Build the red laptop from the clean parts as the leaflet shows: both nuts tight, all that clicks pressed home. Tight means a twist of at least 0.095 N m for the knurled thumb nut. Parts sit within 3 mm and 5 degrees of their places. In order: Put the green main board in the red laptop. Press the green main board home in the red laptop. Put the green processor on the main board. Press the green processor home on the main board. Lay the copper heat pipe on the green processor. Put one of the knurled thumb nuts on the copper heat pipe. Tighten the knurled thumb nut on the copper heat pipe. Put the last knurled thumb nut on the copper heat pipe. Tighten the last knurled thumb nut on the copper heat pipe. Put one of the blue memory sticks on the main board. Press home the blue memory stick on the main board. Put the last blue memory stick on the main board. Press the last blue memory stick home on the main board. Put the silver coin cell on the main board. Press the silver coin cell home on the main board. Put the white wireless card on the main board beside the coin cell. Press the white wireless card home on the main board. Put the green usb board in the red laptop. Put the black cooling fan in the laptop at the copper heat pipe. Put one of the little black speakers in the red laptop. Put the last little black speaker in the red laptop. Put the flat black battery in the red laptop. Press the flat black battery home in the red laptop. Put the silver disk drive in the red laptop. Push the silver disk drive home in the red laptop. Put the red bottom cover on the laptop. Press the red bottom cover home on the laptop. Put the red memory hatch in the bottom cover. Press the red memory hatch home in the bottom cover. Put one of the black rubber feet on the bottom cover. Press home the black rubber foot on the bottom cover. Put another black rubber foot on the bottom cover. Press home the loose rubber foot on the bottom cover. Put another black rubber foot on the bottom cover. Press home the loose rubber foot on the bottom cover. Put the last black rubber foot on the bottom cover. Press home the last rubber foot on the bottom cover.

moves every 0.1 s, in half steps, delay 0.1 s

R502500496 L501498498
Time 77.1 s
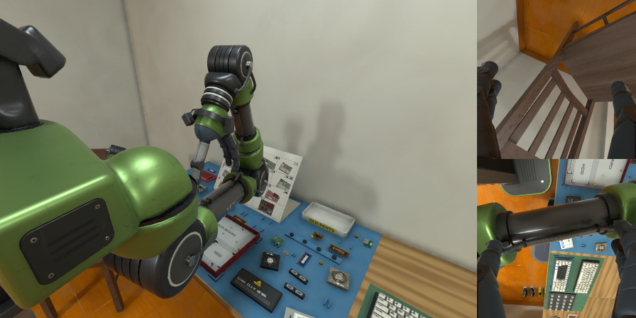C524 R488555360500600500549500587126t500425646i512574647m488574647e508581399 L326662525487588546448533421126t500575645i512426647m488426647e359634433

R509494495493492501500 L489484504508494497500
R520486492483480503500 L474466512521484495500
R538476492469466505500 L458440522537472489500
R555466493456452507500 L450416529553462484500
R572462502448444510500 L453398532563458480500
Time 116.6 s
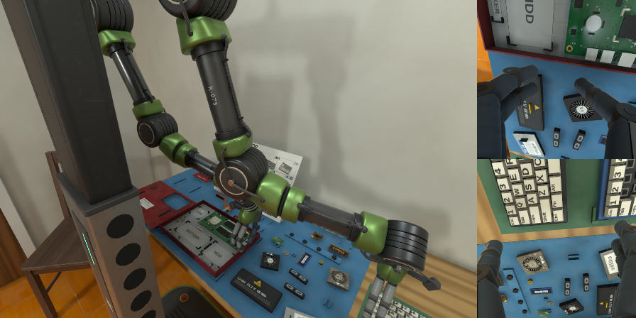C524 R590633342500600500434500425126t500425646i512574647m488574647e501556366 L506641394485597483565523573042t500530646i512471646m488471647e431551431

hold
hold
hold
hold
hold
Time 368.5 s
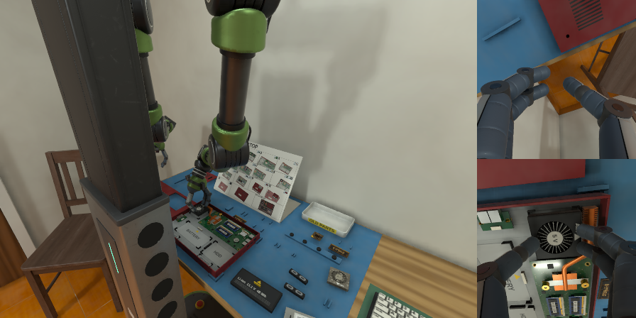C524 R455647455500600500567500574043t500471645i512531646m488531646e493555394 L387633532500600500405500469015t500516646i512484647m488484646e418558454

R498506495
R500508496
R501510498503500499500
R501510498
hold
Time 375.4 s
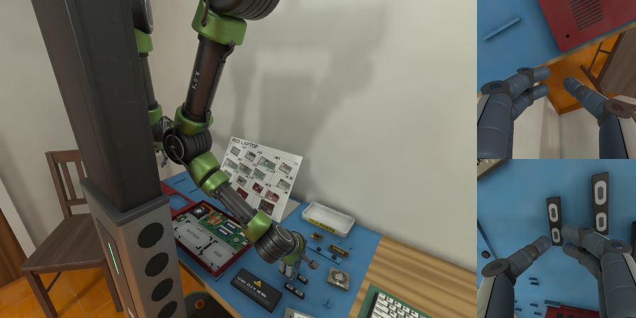C524 R545652376519597518431526433012t500485645i512514646m488514647e466549391 L387633532500600500405500469015t500516646i512484647m488484646e418558455

R501516498
hold
R501504498
hold
Rt500504500i500497500m500496500
Rt500505500i500496500m500495500
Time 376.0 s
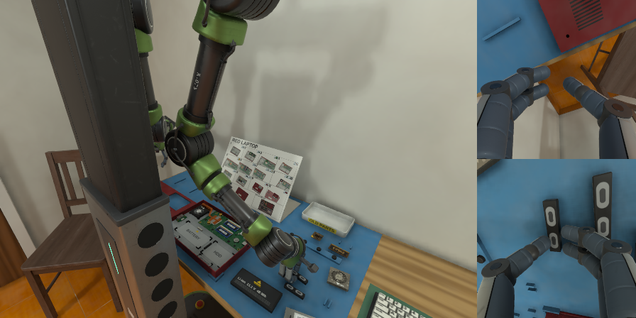C524 R545654376518597518431526433012t500485645i512514646m488514647e467549390 L387633532500600500405500469015t500516646i512484647m488484646e418558454

Rt500499500m500495500
Rt500498500i500496501m500498500
Ri500496501m500500499
Ri500495500
Rt500503499i500498499m500497499
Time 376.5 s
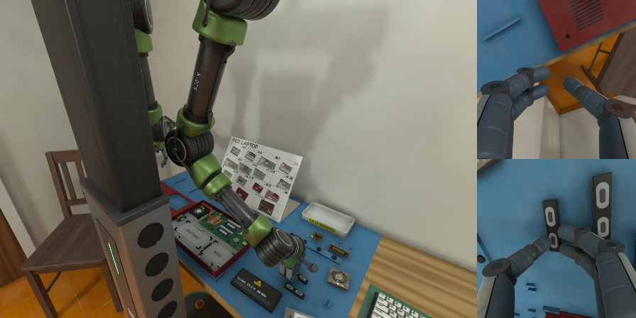C524 R545654376518597518431526433008t500485646i512509647m488510646e467549390 L387633532500600500405500469015t500516646i512484647m488484646e418558454

Rt500507498i500497498m500494499
Rt500509497i500496497m500493498
hold
Ri500496498m500495498
Rm500496499
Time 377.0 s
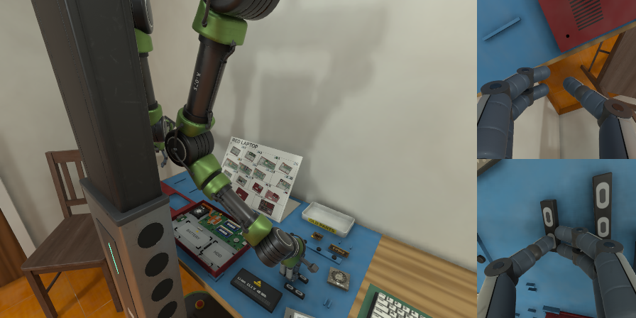C524 R545654376519597518431526433002t500488645i512507645m488507646e467549390 L387633532500600500405500469015t500516646i512484647m488484646e418558454

Ri500497499
hold
hold
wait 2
R499502497
hold
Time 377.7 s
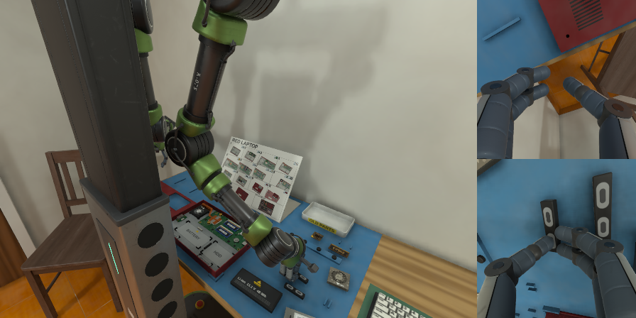C524 R545654376519597518431526433002t500488645i512507646m488507646e467549390 L387633532500600500405500469015t500516646i512484647m488484646e418558454

hold
R501502498
hold
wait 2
R501494498
R501482498499498502500
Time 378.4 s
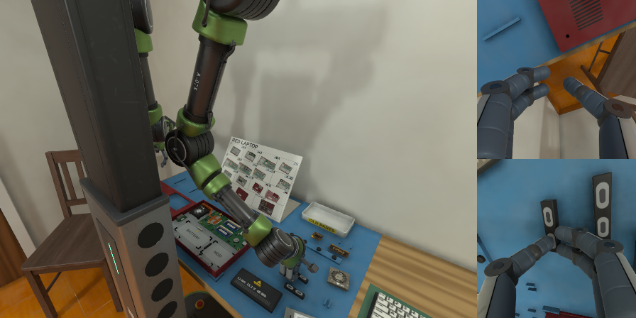C524 R545654376518597518431526433002t500488645i512507646m488507646e467549390 L387633532500600500405500469015t500516646i512484647m488484646e418558454

R503460499501488503500
R501444503503476504500
R488438512505462507500
R471444522507448512500
R459460529508440515500
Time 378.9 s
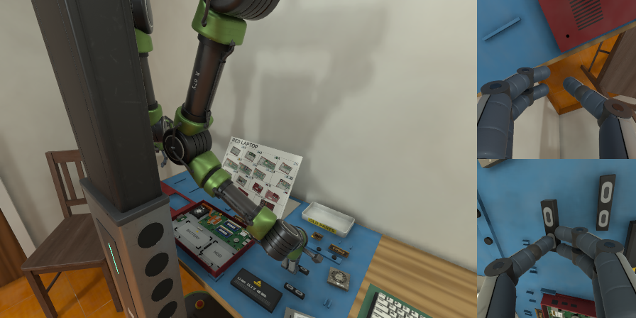C524 R542643379509597524447525419002t500488645i512507646m488507646e466549391 L387633532500600500405500469015t500516646i512484647m488484646e418558454

R454478535510436516500
R453492537514436518500
R454500540515436519500
R456502539515436519500
R458502540518436518500
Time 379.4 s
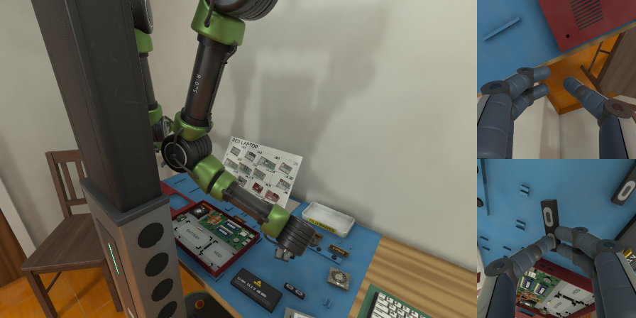C524 R533641387488594530480528406002t500488645i512507646m488507646e468551382 L387633532500600500405500469015t500516646i512484647m488484646e418558454

R458504540518438518500
R458504540521438517500
R457504541521438517500
R456502543522438515500
R454502544521436512500
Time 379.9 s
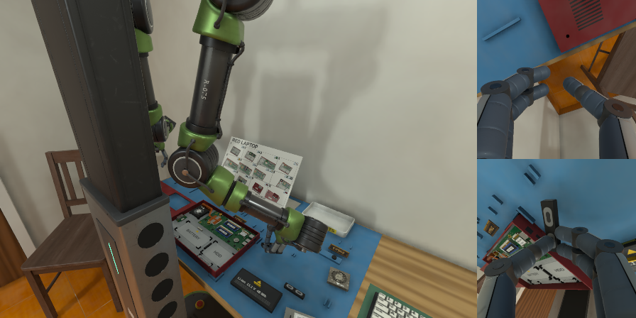C524 R524642396463588531518540410002t500488645i512507646m488507646e475555371 L387633532500600500405500469015t500516646i512484647m488484646e418558455

R447502545520436510500
R439500543519436507500
R431500544521436503500
R422498540521436499500
R418498535520436496500
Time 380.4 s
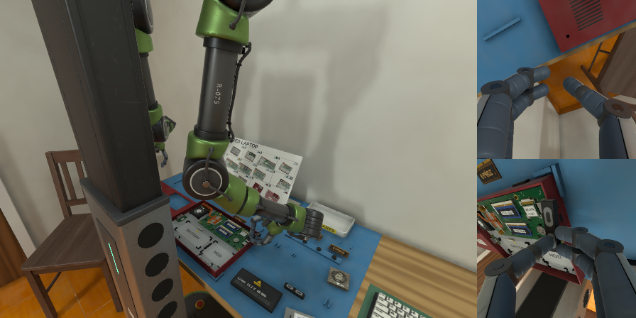C524 R511642405447582521553552433002t500488645i512507646m488507646e482557362 L387633532500600500405500469015t500516646i512484647m488484646e418558454

R412498530521436495500
R407498526520436492500t500507498i500498500m500495498
R404496522521438490500
R401496520520438487500
R398494517518438486500t500507497i500496499
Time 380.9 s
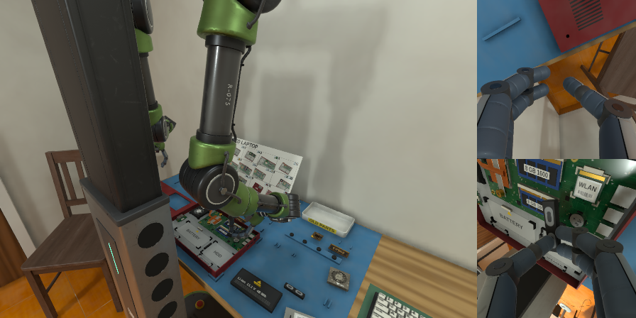C524 R490642411446584505581553475001t500489645i512508646m488507646e485556351 L387633532500600500405500469015t500516646i512484647m488484646e418558454

R395494513516436486500
R395494513515436487500
R395494515514436489500
R394494517512436488500
R392494516510436489500
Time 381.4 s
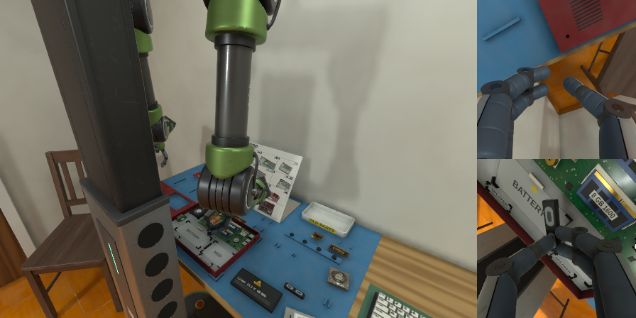C524 R469641413456589490587545519001t500489645i512507647m488507646e498557347 L387633532500600500405500469015t500516646i512484647m488484646e418558454

R390494519509434491500
R387496520506434492500
R387500522504434491500
R387506525504436493500
R404520524503444495500
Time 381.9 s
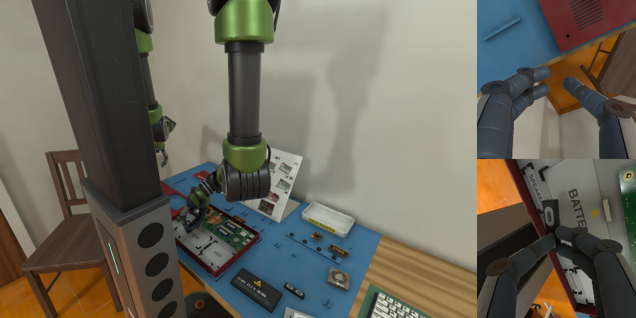C524 R447642418470592476572538558001t500489645i512507647m488507646e503559365 L387633532500600500405500469015t500516646i512484647m488484646e418558454

R424536518502454496500
R454540511501472498500
R478534505
R494522499
hold
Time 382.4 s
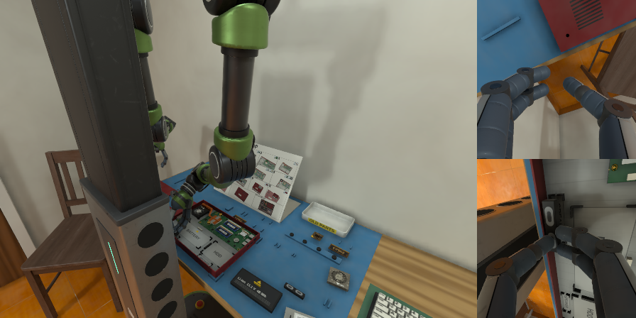C524 R439648419475593472562537569001t500489645i512507647m488507646e496558381 L387633532500600500405500469015t500516646i512484647m488484646e418558454

hold
hold
hold
R500502500500498504500
R500506500499498506500
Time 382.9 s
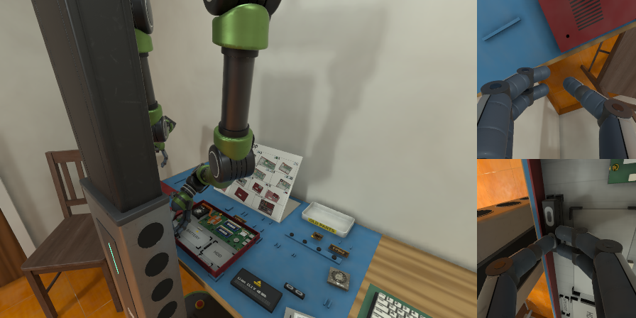C524 R439649420474592472561538570001t500489645i512507647m488507646e495558381 L387633532500600500405500469015t500516646i512484647m488484646e418558454

R500508500
R500510500498500504500
hold
R501506498
hold
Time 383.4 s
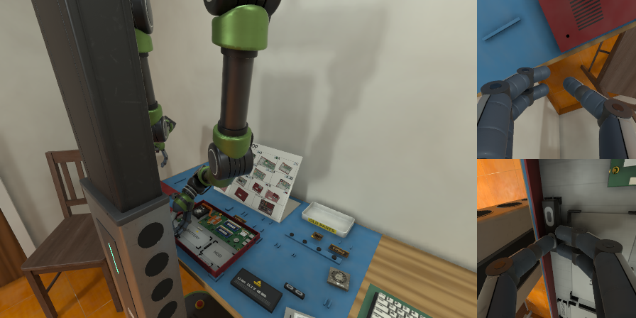C524 R439650420473592471560540569001t500489645i512507646m488507646e495557384 L387633532500600500405500469015t500516646i512484647m488484646e418558454

hold
R499500497
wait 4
R499498497
hold
hold
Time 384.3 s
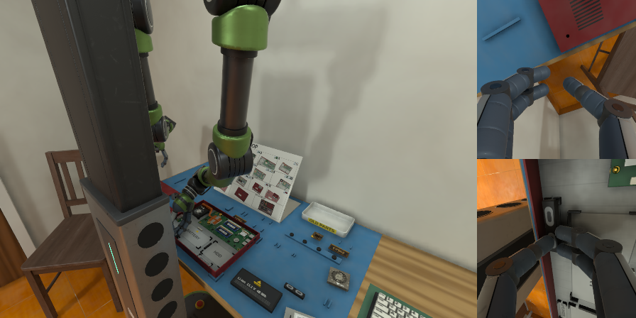C524 R439651420473592471560540569001t500489645i512507647m488507646e495557384 L387633532500600500405500469015t500516646i512484647m488484646e418558454

hold
R503496499t500504498i500498499m500498499
Rt500499500i500499500m500500501
R503496499t500498500i500502500m500502500
R503496499t500497500i500503500m500503500
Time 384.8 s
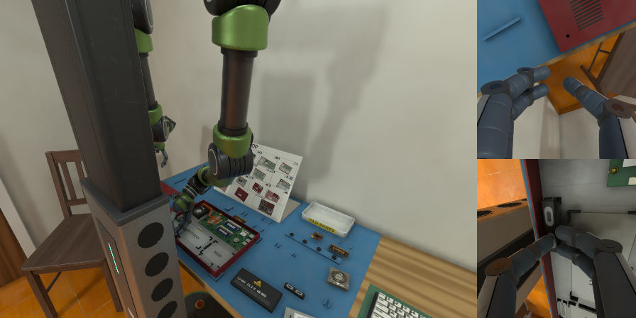C524 R439650420472592471560540569004t500487645i512508647m488508646e495557383 L387633532500600500405500469015t500516646i512484647m488484646e418558454

R501494498t500497500i500504500m500504500
R501488498t500499500i500505500m500505500
R499478497i500504500
R499470497m500503500
R499476497
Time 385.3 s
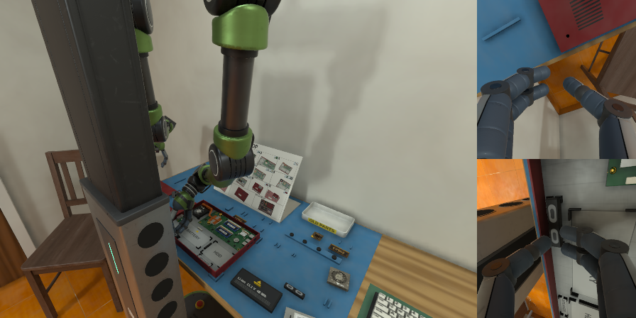C524 R439647420473592471560540569010t500485645i512513647m488513646e496558382 L387633532500600500405500469015t500516646i512484647m488484646e418558454

Rt500499500
hold
R501498498
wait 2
R506478496502502501500
R517460493500510500500
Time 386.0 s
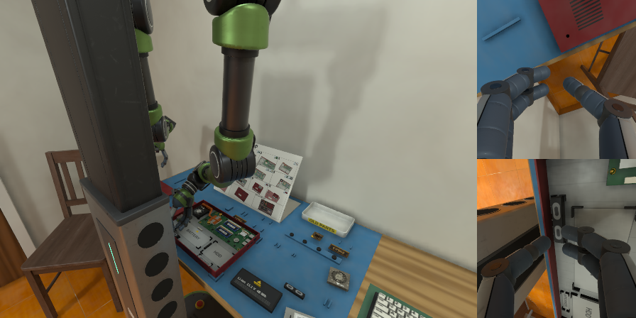C524 R439645420473592471560540569012t500485645i512514647m488514646e496558380 L387633532500600500405500469015t500516646i512484647m488484646e418558454

R551454478499530502500
R587462463495554502500
R617476453491572505500
R631488451488580505500
R634496455484584505500
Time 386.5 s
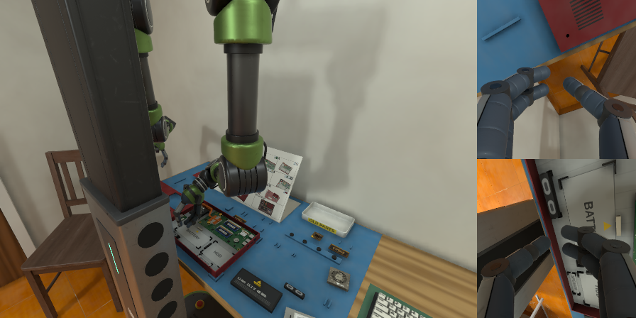C524 R456638415461590479579544542012t500485645i512514647m488514646e504558357 L388633532500600500405500469015t500516646i512484647m488484646e418558454

R632502458479586505500
R628506463477584506500
R625508464475582505500
R622512464473580505500
R622514464470578503500
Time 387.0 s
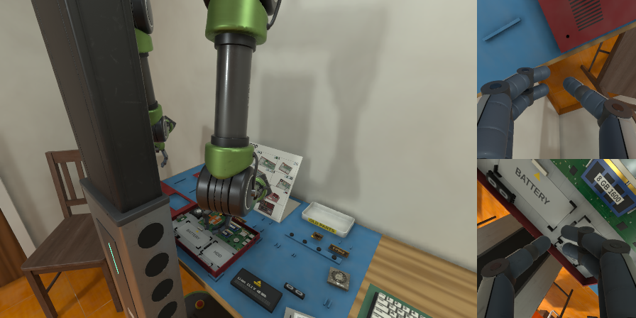C524 R480638408449586491586550491012t500485645i512514647m488514646e489556346 L387633532500600500405500469015t500516646i512484647m488484646e418558454

R622518460467578504500
R622522456465578503500
R620524446466580501500
R616524437468582497500
R603518426470582492500
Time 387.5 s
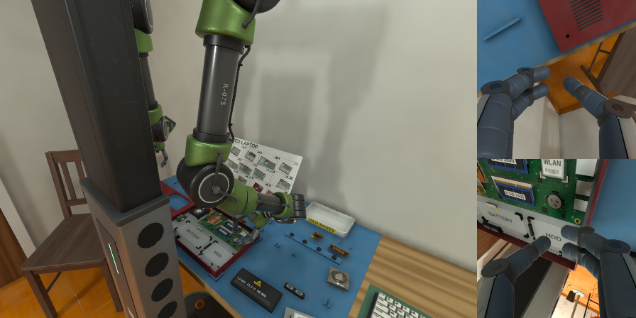C524 R505642401445583502564544437012t500485645i512514647m488514646e481556360 L387633532500600500405500469015t500516646i512484647m488484646e418558454

R591510420473582487500
R576502417475580479500
R565494418476580472500
R556490418478580467500
R551486420479580465500
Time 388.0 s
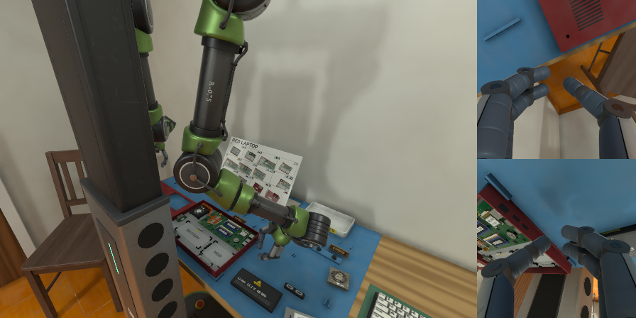C524 R523643386460590516520526406012t500485645i512514647m488514646e474554374 L387633532500600500405500469015t500516646i512484647m488484646e418558454

R548484421482580464500
R548482421484580465500
R552484421486580466500
R559490422486580469500
R555514429490576475500
